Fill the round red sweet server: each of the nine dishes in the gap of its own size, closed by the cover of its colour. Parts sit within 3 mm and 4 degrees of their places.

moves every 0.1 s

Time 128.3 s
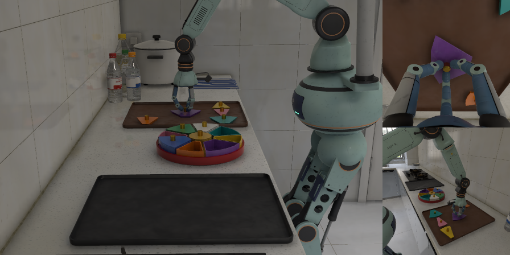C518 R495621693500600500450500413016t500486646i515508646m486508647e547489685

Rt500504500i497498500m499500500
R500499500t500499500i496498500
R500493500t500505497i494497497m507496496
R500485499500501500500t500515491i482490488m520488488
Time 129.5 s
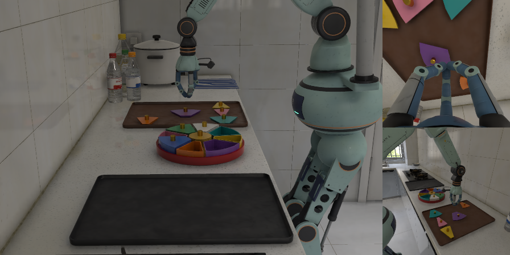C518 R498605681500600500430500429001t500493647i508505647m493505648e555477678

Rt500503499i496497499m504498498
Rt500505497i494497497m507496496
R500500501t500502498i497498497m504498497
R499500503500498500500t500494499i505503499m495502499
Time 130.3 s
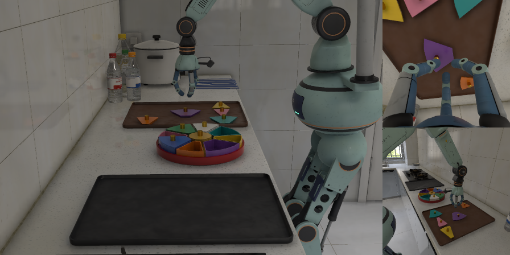C518 R497604685500600500437500422028t500478647i519511646m481511647e555477680

R497503514500492500500
R497507514500491500500
R497515513501492500500
R497523511501493501500
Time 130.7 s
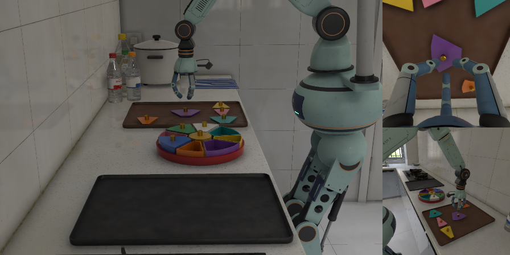C518 R496608691501600500446500416030t500477647i520511647m480511647e553480683

R498522508500495501500
R499516505500496500500
R500508503
hold
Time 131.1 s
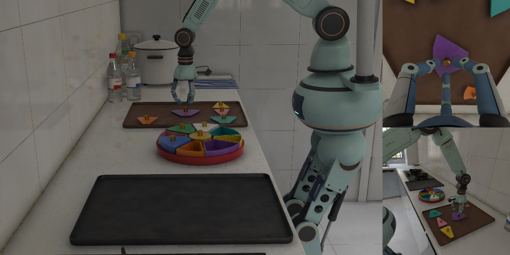C518 R495615693500600500451500413030t500477647i520511647m480511647e549485684

R500501500
hold
Rt500503500i498499500m503498500
R500503500t500506500i496497500m505497500
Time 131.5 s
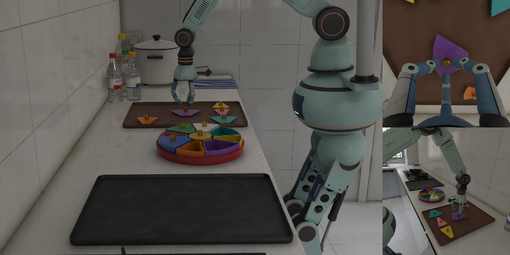C518 R495616693500600500451500413027t500479647i519511647m481511647e549485684

R500508500m505497500
R500511500t500506500i496497500m505497500
R500512500t500505500i495498500m505497500
R500509500t500505500i495498500m506497500
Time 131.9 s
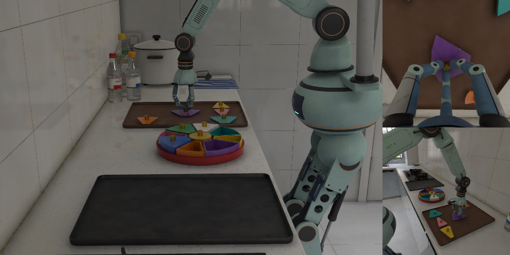C518 R495620693500600500451500413014t500486647i514508647m487507647e548488685

R500506500t500506500i495498500m502499500
Rt500502499i497499499m504498498
Rt500512493i484490490m518490489
Rt500522486i472484479m529483478
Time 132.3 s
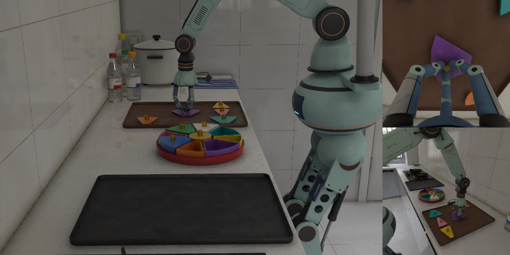C518 R495621693500600500451500413010t500488646i512507647m488506647e547489685

Rt500527482i467481471m535480470
R500495500
R500488500m534482471
R500476500t500525483i468482473
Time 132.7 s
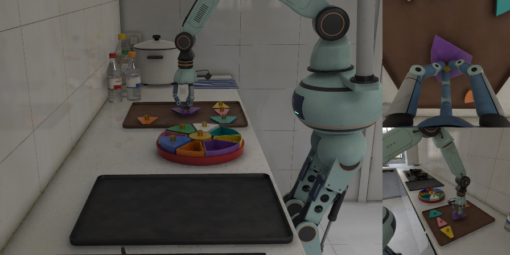C518 R495618693500600500451500413009t500489646i512507646m489506647e548487685

R500465499
R501463495500503500500
R503472489500507500500
R505482476500515500500
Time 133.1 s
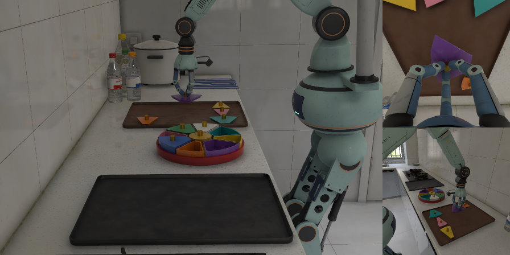C518 R496604690499600500444500417009t500489646i512507646m489506647e554478683

R508493461499524499500
R511499450499531500500
R513500443500535500500
R513499440499536500500
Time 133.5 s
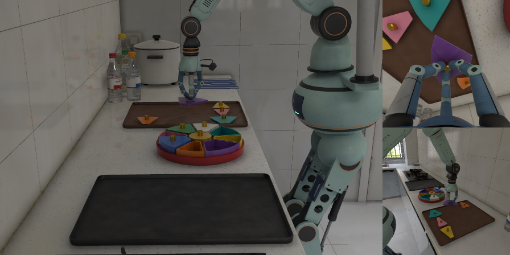C518 R501603667500600501413500451009t500489646i512507646m489506647e557474672

R513500439499537500500
R513500439499538500500
R513499439499538500500
R513499440499538500500
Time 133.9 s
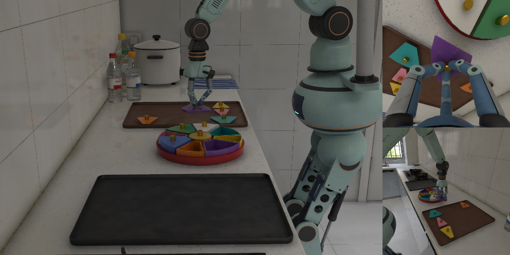C518 R507603641500600501400500505009t500489645i512507646m489506647e560474659

R513500439499538500500
R513500440498537500500
R514500440498537500500
R513500441499537500500
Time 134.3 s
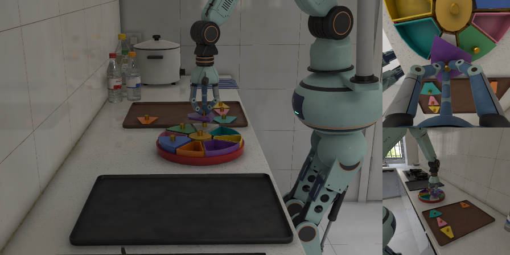C518 R512603615500600501418499558009t500489645i512507646m489506647e562475645

R513500439499538500500
R513500441499537500500
R513499442499537500500
R513501443499536500500
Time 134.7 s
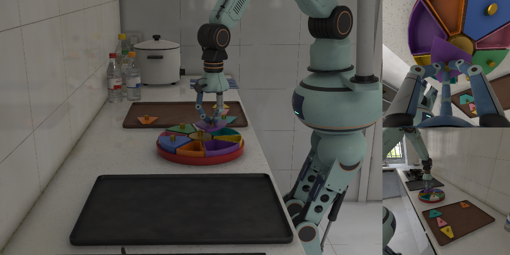C518 R518603589500600501461499592009t500489645i512507646m489506647e565480632

R512502448499533500500
R509504460499526500500
R505504475499516500500
R503503488499508500500
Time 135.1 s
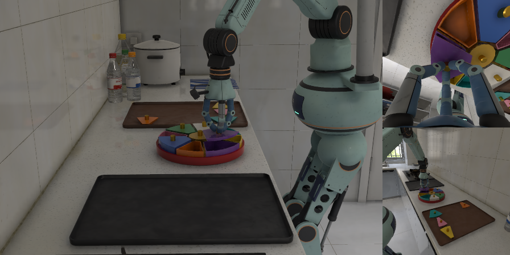C518 R521605574500600501493499600009t500489645i512507646m489506647e567486622

R501501496
hold
Rt500524484i467482472m534482470
hold
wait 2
